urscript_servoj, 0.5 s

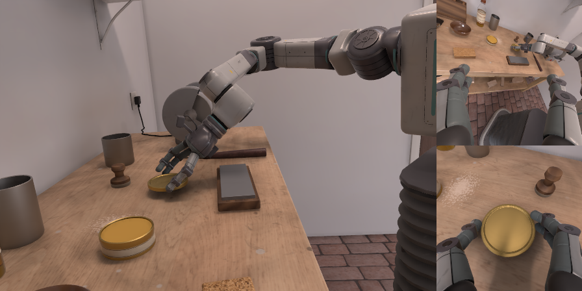R joints 50 97 -50 120 -139 55 -23, 553 -521 917, 67 -36 -65, -41 -91 8, 88, tips 0 -57 145, 12 43 147, -12 53 146. L joints 57 36 -15 121 -88 82 -75, 456 55 1189, 25 -85 -46, -80 -45 40, 126, tips 0 75 145, 12 -74 147, -12 -74 147. Torso joints 206. Camera 921 101 1168, -63 -73 -25, -74 66 -7
servoj([0.8762, 1.6859, -0.8740, 2.0918, -2.4210, 0.9625, -0.3944]) # right
rq_move(78) # right
set_thumb([0.000, -0.057, 0.145]) # right
set_index([0.012, 0.043, 0.147]) # right
set_middle([-0.012, 0.053, 0.146]) # right
servoj([0.9869, 0.6222, -0.2676, 2.1195, -1.5439, 1.4271, -1.3113]) # left
rq_move(0) # left
set_thumb([0.000, 0.075, 0.145]) # left
set_index([0.012, -0.074, 0.147]) # left
set_middle([-0.012, -0.074, 0.147]) # left
set_torso([0.206])

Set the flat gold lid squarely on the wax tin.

servoj([0.9295, 1.5072, -0.7682, 2.0143, -2.3213, 1.0283, -0.6595]) # right
rq_move(107) # right
set_thumb([0.000, -0.051, 0.146]) # right
set_middle([-0.012, 0.045, 0.147]) # right
servoj([0.9864, 0.6221, -0.2679, 2.1186, -1.5441, 1.4267, -1.3123]) # left
